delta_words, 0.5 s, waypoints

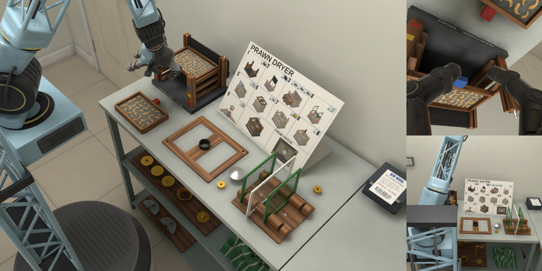R -150 912 1152, 8 93 35, -93 -6 35, 38, tips 0 -31 176, 30 125 157, 0 29 178, -30 125 157. Camera 1066, 0 74 67, 100 0 0

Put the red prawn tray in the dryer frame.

R left 6 up 56 near 7 cw 29 tipleft 10 close 1t500500500i500500500m500500500r500500500
